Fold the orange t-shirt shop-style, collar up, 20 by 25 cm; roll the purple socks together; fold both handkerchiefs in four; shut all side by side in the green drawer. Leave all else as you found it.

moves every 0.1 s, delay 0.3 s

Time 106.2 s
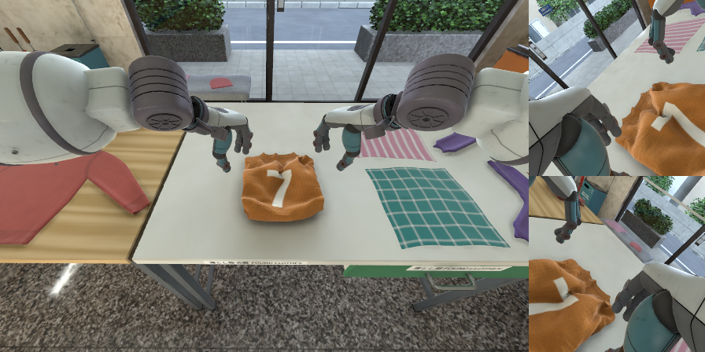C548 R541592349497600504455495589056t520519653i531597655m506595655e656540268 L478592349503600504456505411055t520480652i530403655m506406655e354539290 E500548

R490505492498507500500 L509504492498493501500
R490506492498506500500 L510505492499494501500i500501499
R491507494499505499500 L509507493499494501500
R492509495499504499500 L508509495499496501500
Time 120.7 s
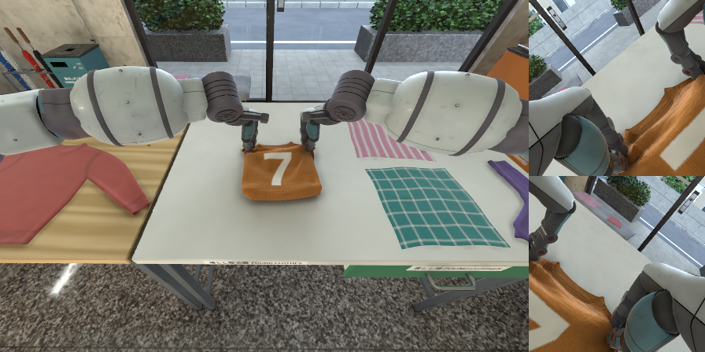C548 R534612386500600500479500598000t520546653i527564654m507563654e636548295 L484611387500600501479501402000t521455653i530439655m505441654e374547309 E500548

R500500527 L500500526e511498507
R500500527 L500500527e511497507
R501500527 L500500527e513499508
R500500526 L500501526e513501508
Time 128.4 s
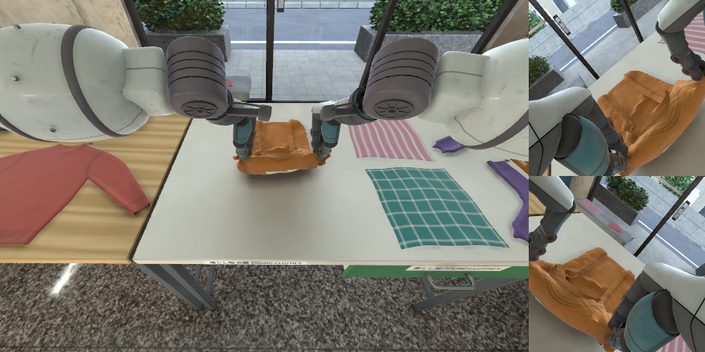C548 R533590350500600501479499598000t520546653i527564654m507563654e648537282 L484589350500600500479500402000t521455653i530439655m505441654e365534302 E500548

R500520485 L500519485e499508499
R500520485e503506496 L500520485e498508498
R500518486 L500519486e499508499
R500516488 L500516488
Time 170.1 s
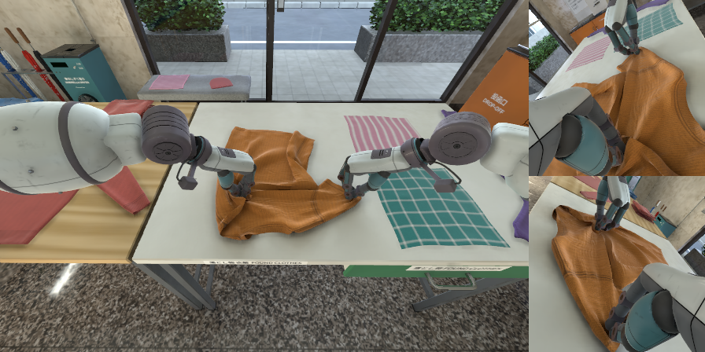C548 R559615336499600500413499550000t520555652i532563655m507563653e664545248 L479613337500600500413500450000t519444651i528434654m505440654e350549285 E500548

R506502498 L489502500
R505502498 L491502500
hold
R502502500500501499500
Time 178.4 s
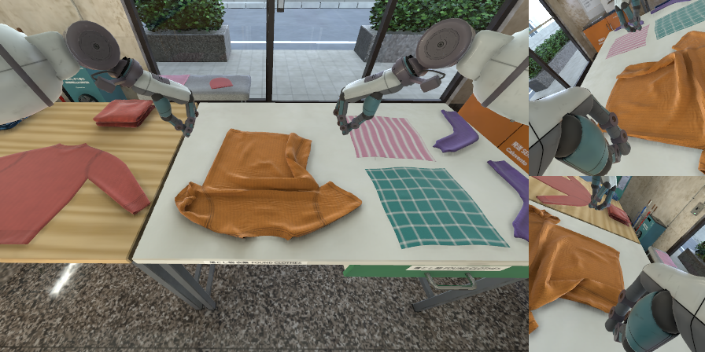C548 R558589376500600500414500550000t518558648i532561653m505566654e651540276 L439589376500600500413500450000t520438648i535440652m504437654e344538278 E500548

R476507520t501504499i500496498m500499499e483500522 L521507525t499510502m500499501
R476507520t503517494i498488494m500494497e481500523 L521507526i501496502
R476507520t505528489i497481491m501491495e481502522 L521508526t499509502m499498501
R476509520t504523490i498484493e480504522 L522508526e523501523
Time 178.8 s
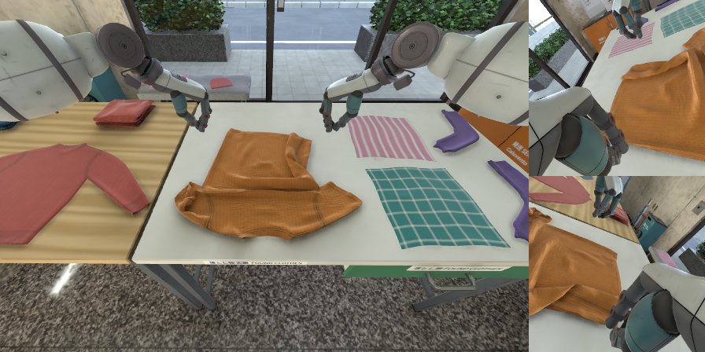C548 R549592383500600500414500550000t519550650i533566656m505567655e645541285 L447591386500600499413500450000t519440648i532436654m505437654e351539287 E500548

R476509520t503513495i497491497m501496498e479504521 L522509525t499498499i499504498m500501499e523501523
R476509520t501501499i496502501m501498499e479504520 L522508526t502484494i498512495m501506497e524503521
R477512518t500494502i497506502m501500500e479505519 L521512525t504472489i497519491m502510495e525506521
R479515517t499489504i499507503m500501501e481507516 L520515523t504477491i498515493m501508496
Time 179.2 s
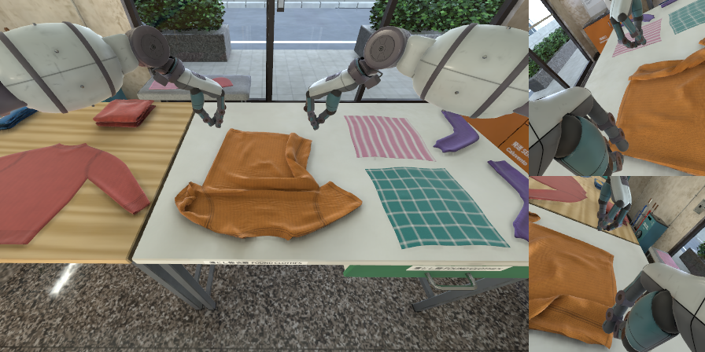C548 R538595392500600500414500550000t520563647i535556651m505565654e637542295 L456595397500600499413499450000t519449650i533432656m504435655e361541298 E500548

R482521514t500489503m500501501e483509514 L518519520t502488495i497508496m501505497
R488523509t499489503i501505502m499501501e489510508 L513522513t500499500i497499501m501503499
R494524504t499490502m499502501e494510504 L508524506t499507502i498494503m501501500
R497520501t499490502 L504521502t499512504i500493504m501499501
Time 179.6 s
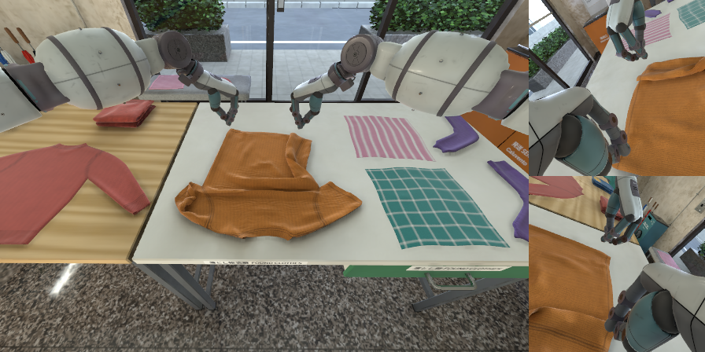C548 R529601399500600500414500550000t518560648i532561654m505566654e627544303 L465601407500600499413499450000t520437647i535443651m504437654e372543307 E500548

R498516500i502505502 L502517501t499512503
R499508500t501503499i500498499m501498499 L501509500i501494502
Rt503517495i498487495m501494497 Lt498511502
Rt505528489i495478490m501490495 Lm500499501
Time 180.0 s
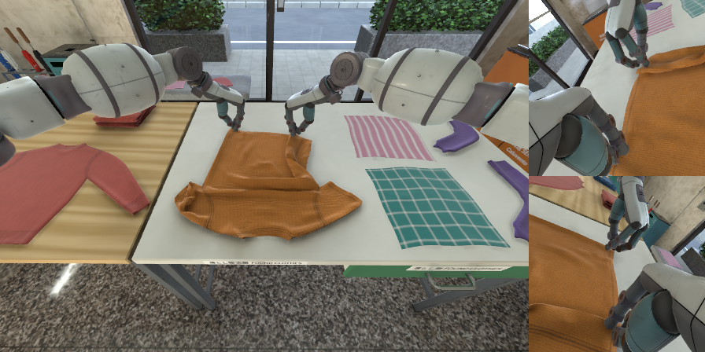C548 R526610401500600500414500550000t517551649i533565655m504568655e624548306 L468610410500600499414500450000t519439647i533438654m504436655e377547311 E500548

Rt502488504i498501501m500497501 Li502493503
R500500500t503489504i500502501m501495500
R500501500t505492504i503500500 L500501500t499496498i499505498m500502498
R500504500t503496503 L500505500t502482493i498514493m500506496
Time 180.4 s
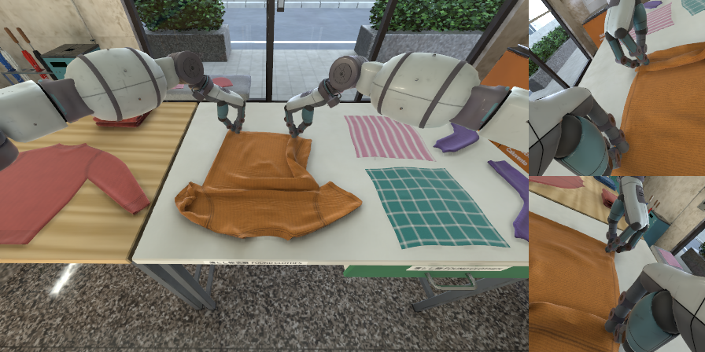C548 R526612401500600500414500550000t516558648i529560654m504566654e623549306 L468611410500600500414500450000t518446648i533433656m505436655e377548311 E500548

R500507500t502500501i499499500 L500508500t503473488i497520490m501509494
R500507500t502502501 L500508501t503480492i498511494m501507496
R500505500t502503501m501499500 L500505501t503481491i496507496m502511495
R500503500t502504501 L500503500t503484494i496504498
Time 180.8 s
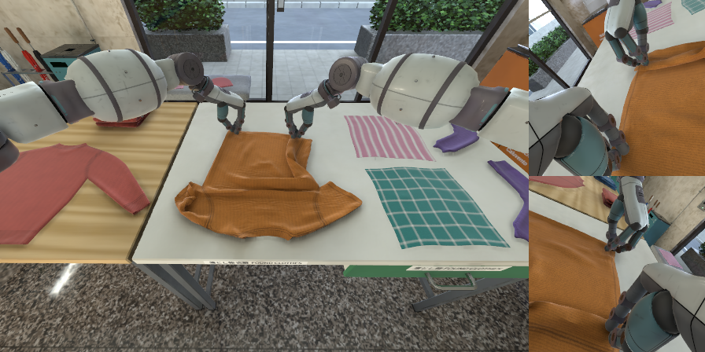C548 R526613401500600500414500550000t519548652i531562654m505562655e623550306 L468613410500600499414500450000t518443647i534440653m504436654e377549311 E500548

Rt502505500i499498499 Lt503485494i496506497m503510496
Rt502506499i499495499m500498499 Lt503487495
Rt503518493i499487495m500493496 Lt504487494i497510495
Rt505529487i498479491m501489494 Lt504487494i496510495
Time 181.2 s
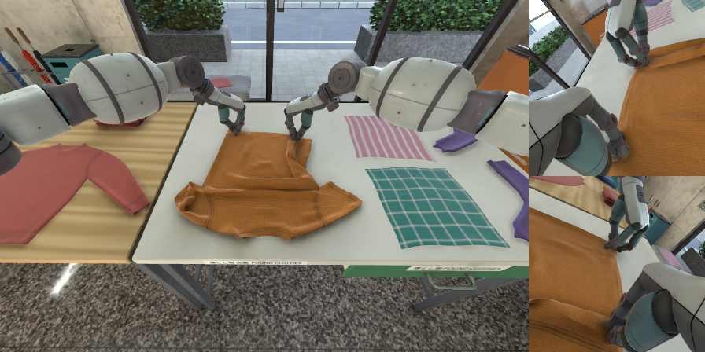C548 R526615401500600500414500550000t520549654i531563655m506562655e623551306 L468614411500600500414500450000t519434645i533443651m503439653e377550311 E500548

Rt506534484i498477489m501488493
R500501501m501489494 Li495508496m502508496
Rt506532485 L500503499i497511495
Lt505487495i497512494
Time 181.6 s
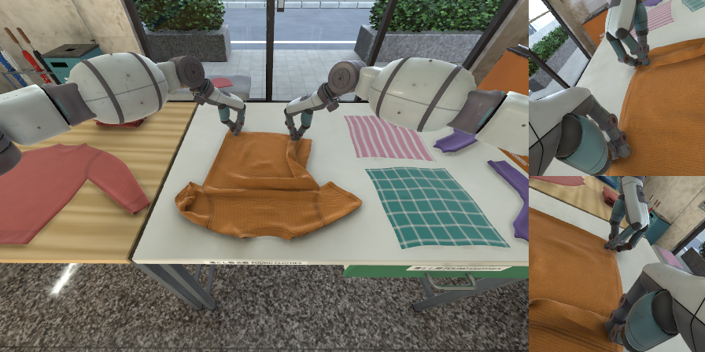C548 R526615401500600500414500550000t519552653i531560654m506560654e623551306 L468614411500600500414500450000t520432645i533443651m504440653e377550311 E500548

Li496511494
Li494509495
hold
Lt505488494i497513494m502509496
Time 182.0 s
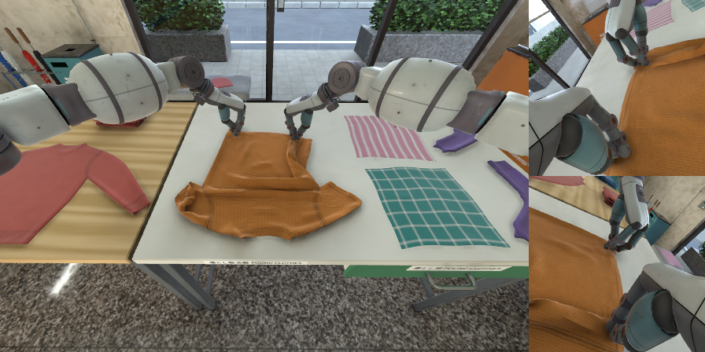C548 R526615401500600500414500550000t518553653i530561654m505560654e623551306 L468614411500600500414500450000t521431646i534444651m505440653e377550311 E500548

Li499515493m503510495
hold
hold
Li494509495
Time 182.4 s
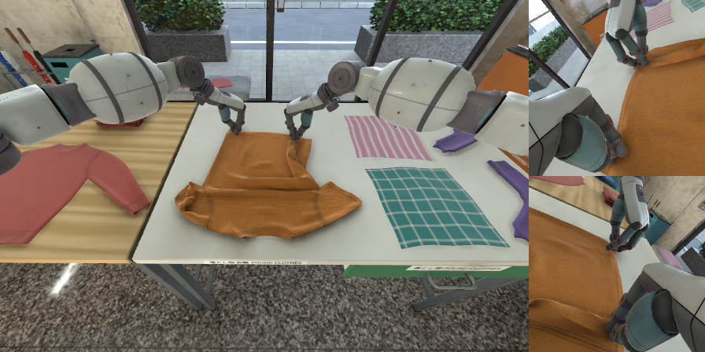C548 R526615401500600500414500550000t518553653i530561654m505560654e623551306 L468614410500600500414500450000t518430646i529440652m504439654e377550311 E500548

Li494508496
Li494510495
Li496513494
Li498514493
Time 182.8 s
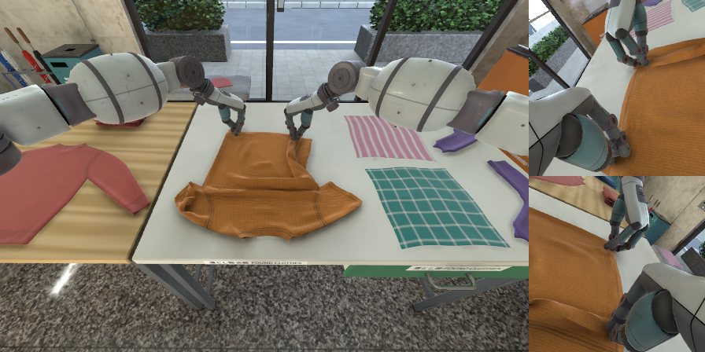C548 R526615401500600500414500550000t518553653i530561654m505560654e623551306 L468614411500600500414500450000t521430646i533442652m506440653e377550311 E500548

R502501502 L498503501
R504501504 L496503502i500515492
R507501505 L494503502i500515493
R508501506 L493503502
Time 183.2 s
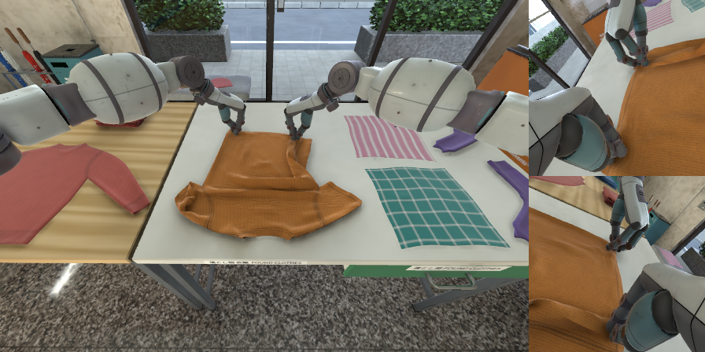C548 R526615401500600500414500550000t518553653i530561654m505560654e623551306 L468614410500600500414500450000t518430646i529440652m504439654e377550311 E500548

R509501507 L492503502i496512494
R509501507 L491503503
R509501507 L490503503
R509500508 L490503503i497514493e498498499
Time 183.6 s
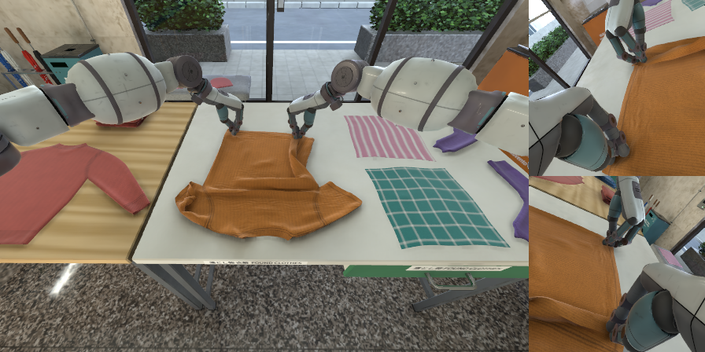C548 R529615404500600500414500550000t518553653i530561654m505560654e623551306 L466614411500600500413500450000t521430646i533442652m506440653e377550310 E500548

R509500509 L491503504
R508500509 L492503505
R506501509e497498503 L493503505
R505501510e496499503 L493503506
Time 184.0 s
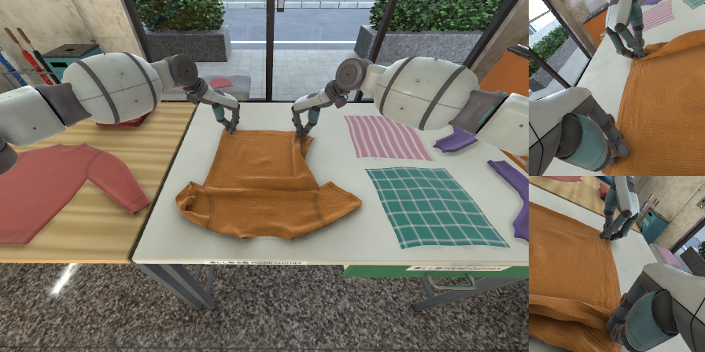C548 R533615407500600500414500550000t518553653i530561654m505560654e623552306 L462614412500600500413500450000t520430646i532441652m505440653e376550310 E500548

R505501511e494500505 L494503507
R504501511e494500504 L495503508
R504501511e493499506 L496503508
R504500512 L497503508
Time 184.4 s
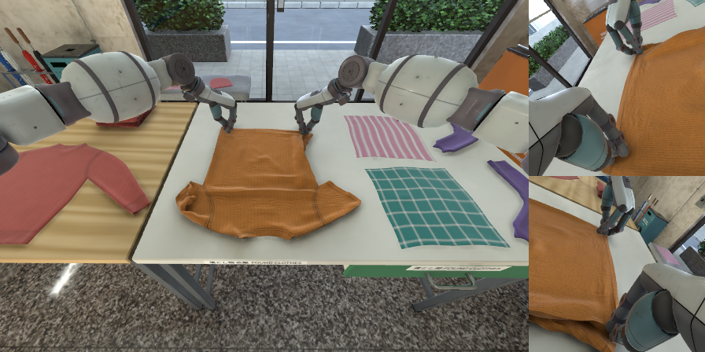C548 R536615411500600500414500550000t518553653i530561654m505560654e622552307 L460614415500600500414500450000t520430646i532441652m506440653e376550310 E500548

R503501512 L498503508
R502501511 L498503509
R502501510 L498503508
R503501510 L498503507
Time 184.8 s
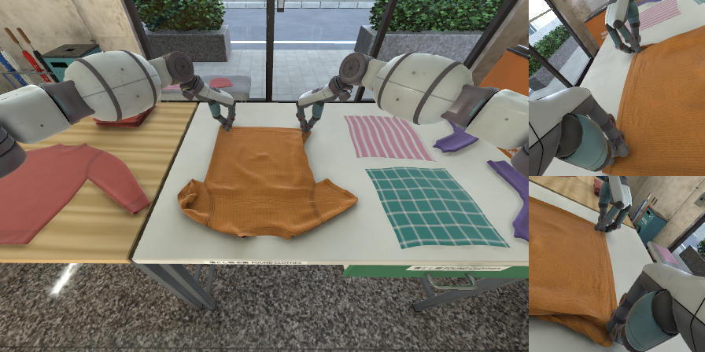C548 R537615415500600500413500550000t518553653i530561654m505560654e619552309 L459614418500600500414500450000t520430646i532441652m506440653e378551311 E500548

R502501508 L498503506
R501501506 L498503505
hold
hold
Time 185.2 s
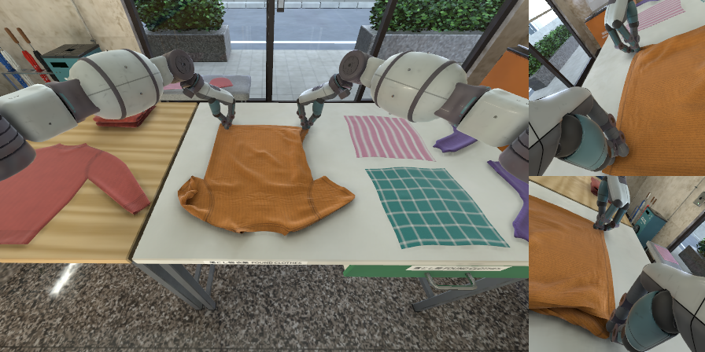C548 R538615420500600500414500550000t518553653i530561654m505560654e616553311 L458614421500600500414500450000t520430646i532441652m506440653e381551313 E500548

R501500501
hold
hold
hold
hold
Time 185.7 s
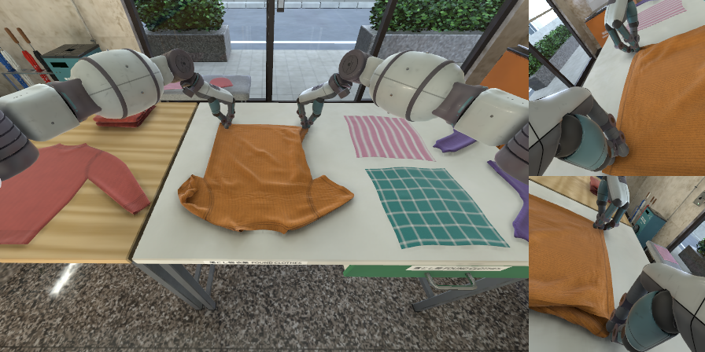C548 R538615421500600500414500550000t518553653i530561654m505560654e615553312 L458614422500600500414500450000t520430646i532441652m506440653e382552313 E500548

hold
R500499500 L500502500
R500491500t506526489i499482492m501494496 L500498500t504494497i497510495m501505497
R501482500t504506496i500499498m500507500 L499493500t502513503i498497499m500492500
R503475495500499500500t503486500i500515501m500514501 L500486500t502525506i498481503m500484502
R506474488500498500500t503483501i500519501m499520501e513486493 L501482500t502533507i499476503m500481502e499489500
R511479477500497500500t502481502i500516501m501517501e521488487 L503480500500501500500i499478504m500485502
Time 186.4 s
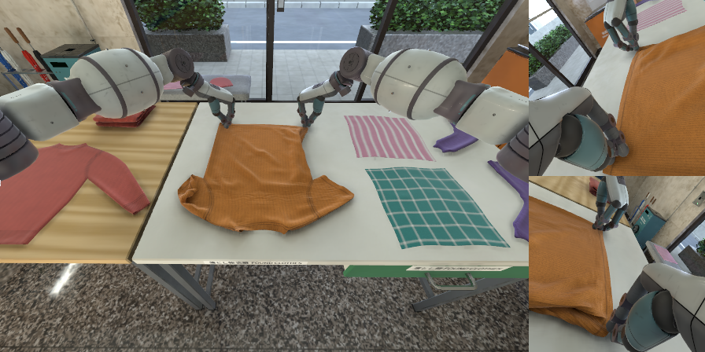C548 R539613420500600500414500550000t518553653i529562655m505560654e615552311 L458613422500600500414500450000t520429646i532441652m505440653e382551313 E500548

R515484469500496500500i500510500e528492480 L506480500t501534510i500480505
R516490465499495501500t500495500e528496479 L511484499500502500500t500533511i500478507m500486504
R516492465499495501500 L515487500500504500500t500534510i501477507m500484504
R515493465499495500500 L517489501500504500500t499534510i501477508m500487504
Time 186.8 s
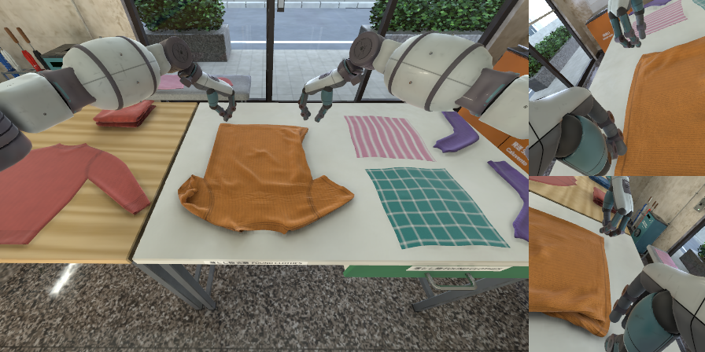C548 R542603414500600501412500547024t521536653i530580655m505581655e621547308 L458606422500600500413500450000t520430641i531440648m505433650e382548313 E500548

R516493464499495500500 L518490500500504500500t499534509i502477508m500486504
R516494463499495500500e525498474 L519491500500504500500t497537510m500486505
R516493464499495500500e523496475 L519492500500504500500t497538510i503477508
R516493464499495500500e523496473 L519492500500504500500t496537509i503478508
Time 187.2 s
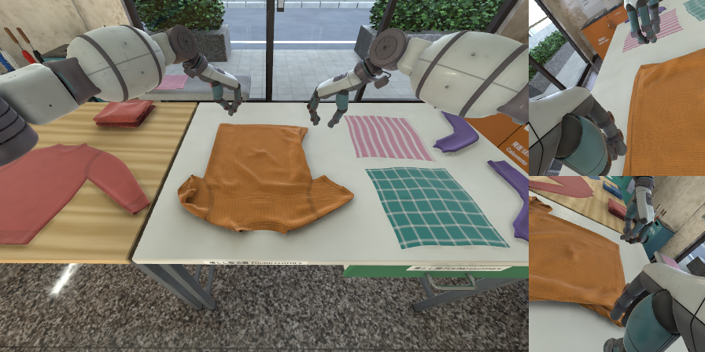C548 R549599399500600501409500541029t521533653i530583655m506583655e633546298 L465600422500600500411500455000t519431641i531440649m505432650e385545315 E500548

R516494464499495501500e521498474 L519492500500504500500i504473509
R516494464499494501500e521497472 L519492500500504500500i504472510m500485505
R516493464499494500500 L519492500500504500500t501515503i501488503
R516493464499495500500 L518492500500504500500t503504502i499497500
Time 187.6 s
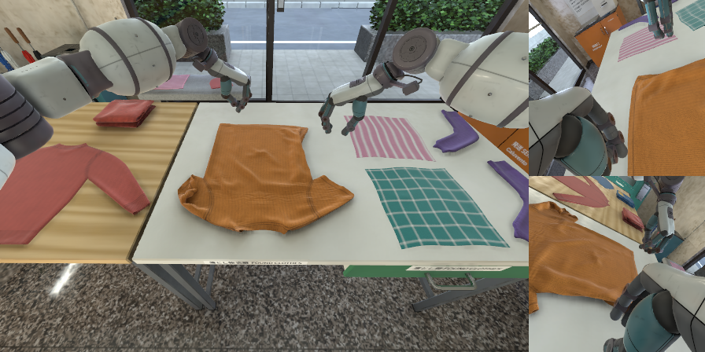C548 R556596383500600501406500534029t521533653i530583655m506583655e644545286 L473597422500600500408500460000t517441643i531439651m504427652e390544319 E500548

R516494464499495500500 L519491500500504500500t503501502i498497500
R516494464499495500500 L520491500500504500500t502499502i498498499m501500500
R516493464499495500500 L519492500500504500500t502499501i498500498e515492507
R515494467499495500500e514494472 L517493500500504500500t502499501i498502498e514492506
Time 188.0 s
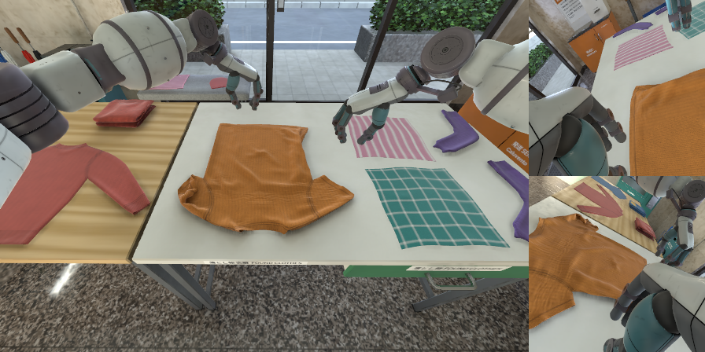C548 R562593368500600501404499527029t521533653i530583655m506583655e652543274 L481593422500600500406500466033t517469650i534415658m505417655e396543321 E500548

R513494471499496500500e511494475 L515493500500503500500i499502498e513495506
R510495477499497500500e509496480 L512495500500503500500t501499501e511499504
R507498482499498500500 L509497500
R504499491499498500500 L505498500500501500500i499500500
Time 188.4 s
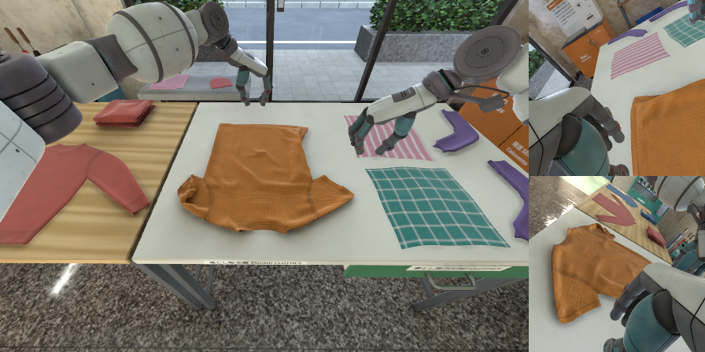C548 R569590353500600501402500520029t521533653i530583655m506583655e659542261 L489590422500600500404500472032t520469652i531415656m506417655e402540324 E500548

R502500497 L502499500t501499500i499500499m500500499
R500500500
hold
hold
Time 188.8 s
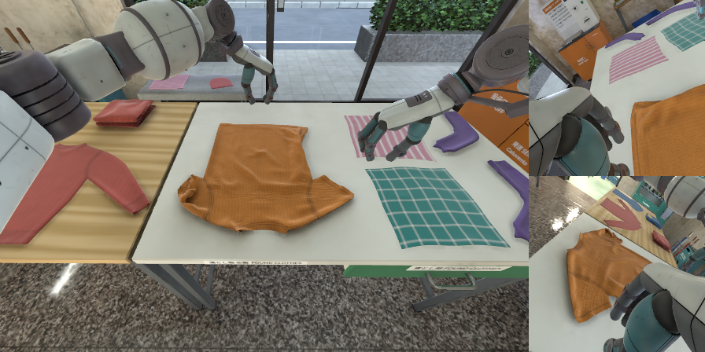C548 R572589347500600501401500517029t521533653i530583655m506583655e662541255 L492588422500600500403500474031t520468653i531416655m506417655e406540325 E500548

hold
hold
R500499500
hold
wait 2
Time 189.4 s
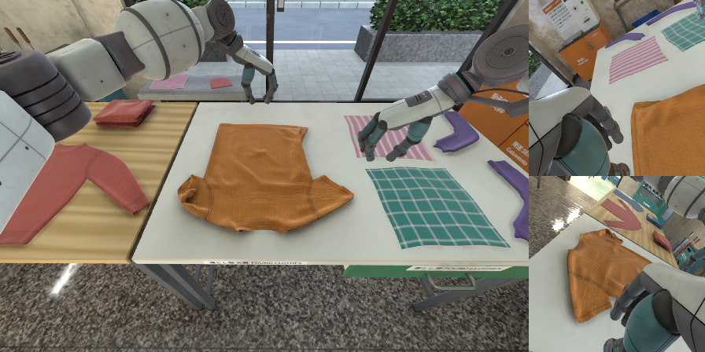C548 R572589347500600500401500517029t521533653i530583655m506583655e662541255 L492588422500600500403500474030t521467653i530416654m506417654e406540325 E500548

R494502500t500503500i500495499m500496499 L507501499500501500500t500498500i500502500m500503500
R487503500500498500500t500505500i500493499m500494499 L515503498500503500500t500497500i500504500m500504500
R481505500500497500500i500494500m500495500 L523505498500505500500
R477506501500496500500t500504500i500496500m500496500 L527506498500505500500t501498500i500501500m500501500
R474507501500496500500t500504500m500497500 L530506497500506499500t501489498i500506499m500503499e523503506
